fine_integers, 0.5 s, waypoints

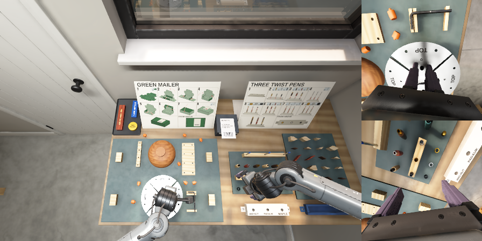R 219 -299 990, 0 0 -100, -86 -51 0, 94. L 167 52 937, 0 0 -100, -97 24 0, 20. Base. Head 0 69. Camera 216 0 1812, 36 0 -93, 0 -100 0
21935,-29901,98976,-27311,15500,17,9400,16714,5161,93740,19416,-24679,-29,1972,0,0,0,9,11998

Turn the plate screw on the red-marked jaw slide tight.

21968,-29923,98973,-27312,15502,18,9400,16650,5068,93731,19345,-24747,-37,0,-27,-1,0,11,11997
